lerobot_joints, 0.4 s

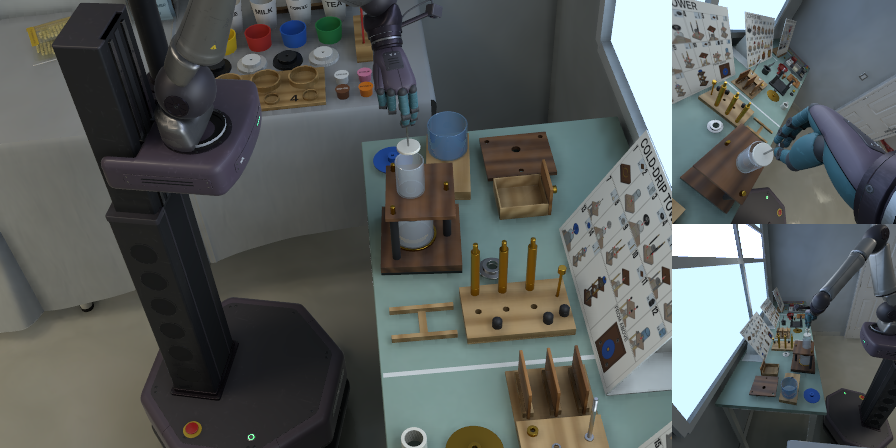R joints 1 27 37 110 118 -78 -45, 468 68 337, 5 -14 -99, 36 -92 15, 4, tips 15 36 124, 23 54 125, 6 56 125, -10 42 58, -21 41 52. Torso joints 784. Base. Camera 726 -1293 1490, -21 66 -72, 97 20 -10
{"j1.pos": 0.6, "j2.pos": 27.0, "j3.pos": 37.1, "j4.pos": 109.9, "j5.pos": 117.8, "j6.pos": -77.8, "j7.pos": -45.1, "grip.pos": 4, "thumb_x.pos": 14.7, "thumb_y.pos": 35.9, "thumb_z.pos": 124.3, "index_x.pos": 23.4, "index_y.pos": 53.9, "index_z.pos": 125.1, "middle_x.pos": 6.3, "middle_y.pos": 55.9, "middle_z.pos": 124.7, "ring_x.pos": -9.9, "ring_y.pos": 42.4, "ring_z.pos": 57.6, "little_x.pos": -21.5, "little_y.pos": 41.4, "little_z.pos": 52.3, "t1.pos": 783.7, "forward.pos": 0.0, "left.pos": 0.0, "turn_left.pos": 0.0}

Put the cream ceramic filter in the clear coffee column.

{"j1.pos": 1.6, "j2.pos": 28.1, "j3.pos": 35.8, "j4.pos": 110.2, "j5.pos": 116.7, "j6.pos": -76.7, "j7.pos": -44.3, "grip.pos": 0, "thumb_x.pos": 14.7, "thumb_y.pos": 41.5, "thumb_z.pos": 122.6, "index_x.pos": 22.7, "index_y.pos": 51.7, "index_z.pos": 124.3, "middle_x.pos": 6.1, "middle_y.pos": 52.1, "middle_z.pos": 122.9, "ring_x.pos": -10.0, "ring_y.pos": 42.5, "ring_z.pos": 58.5, "little_x.pos": -21.5, "little_y.pos": 41.6, "little_z.pos": 52.0, "t1.pos": 783.7, "forward.pos": 0.0, "left.pos": 0.0, "turn_left.pos": 0.0}
